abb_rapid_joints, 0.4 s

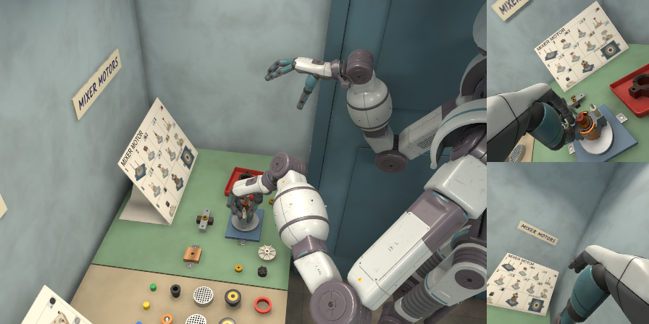R joints 39 6 -23 135 0 -89 24, 628 -8 423, 54 21 -81, 82 9 57, 119, tips 21 -14 152, 30 130 154, 6 130 154. L joints 34 48 -40 120 15 -89 68, 607 277 107, 4 5 -100, -92 -39 -5, 9, tips 21 -43 153, 34 -72 154, 9 -73 154. Torso joints 556. Base. Camera 86 1158 1156, 40 -66 -63, -85 -52 1
T_ROB_R: MoveAbsJ [38.7,5.5,-22.9,134.7,0.4,-88.5,23.6], vmax, fine, tool0;
T_ROB_R: g_MoveTo 119.0;
T_ROB_R: Set_thumb [21.3,-13.6,151.9];
T_ROB_R: Set_index [29.9,129.8,153.5];
T_ROB_R: Set_middle [5.8,130.4,154.5];
T_ROB_L: MoveAbsJ [34.2,48.3,-39.9,120.3,14.9,-89.4,68.3], vmax, fine, tool0;
T_ROB_L: g_MoveTo 9.4;
T_ROB_L: Set_thumb [21.3,-42.6,153.3];
T_ROB_L: Set_index [33.9,-71.9,154.4];
T_ROB_L: Set_middle [9.4,-72.9,154.5];
Set_torso [556.1];
Set_base [0.0,0.0,0.0];

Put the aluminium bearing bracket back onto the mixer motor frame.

T_ROB_R: Set_thumb [21.3,-13.5,151.9];
T_ROB_R: Set_index [30.0,129.5,153.6];
T_ROB_R: Set_middle [5.7,130.2,154.5];
T_ROB_L: MoveAbsJ [36.0,48.6,-38.4,122.3,17.2,-92.7,67.2], vmax, fine, tool0;
T_ROB_L: g_MoveTo 41.5;
T_ROB_L: Set_thumb [21.3,-25.5,153.3];
T_ROB_L: Set_index [33.9,-89.8,154.3];
T_ROB_L: Set_middle [9.4,-90.3,154.4];
Set_base [0.0,0.1,0.0];
